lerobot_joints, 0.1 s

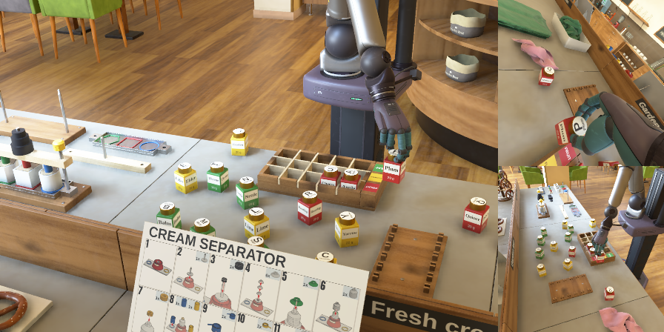R joints -20 23 19 122 52 -1 -63, 399 295 160, 0 0 -100, 70 72 0, 31, tips 15 22 125, 24 68 125, 6 68 126, -10 40 59, -21 40 53. Torso joints 671. Base. Camera 1737 701 881, -74 -47 -48, -51 86 -5
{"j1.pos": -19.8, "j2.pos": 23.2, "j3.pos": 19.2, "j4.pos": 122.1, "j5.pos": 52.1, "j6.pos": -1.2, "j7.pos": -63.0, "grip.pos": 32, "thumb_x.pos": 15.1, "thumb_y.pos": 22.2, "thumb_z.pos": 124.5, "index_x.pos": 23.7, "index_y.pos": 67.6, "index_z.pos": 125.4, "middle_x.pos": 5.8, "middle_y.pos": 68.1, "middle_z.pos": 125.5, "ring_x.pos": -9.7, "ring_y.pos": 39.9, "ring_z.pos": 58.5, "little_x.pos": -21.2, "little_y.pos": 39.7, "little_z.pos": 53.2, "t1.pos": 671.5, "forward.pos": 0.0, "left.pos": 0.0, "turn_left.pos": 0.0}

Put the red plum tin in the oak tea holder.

{"j1.pos": -2.3, "j2.pos": 17.5, "j3.pos": 26.9, "j4.pos": 125.1, "j5.pos": 49.9, "j6.pos": 7.1, "j7.pos": -70.1, "grip.pos": 16, "thumb_x.pos": 16.1, "thumb_y.pos": 38.3, "thumb_z.pos": 120.6, "index_x.pos": 22.7, "index_y.pos": 59.5, "index_z.pos": 123.5, "middle_x.pos": 5.6, "middle_y.pos": 60.9, "middle_z.pos": 123.3, "ring_x.pos": -9.8, "ring_y.pos": 40.6, "ring_z.pos": 57.0, "little_x.pos": -21.0, "little_y.pos": 40.3, "little_z.pos": 52.3, "t1.pos": 671.5, "forward.pos": -0.1, "left.pos": 0.0, "turn_left.pos": 0.0}
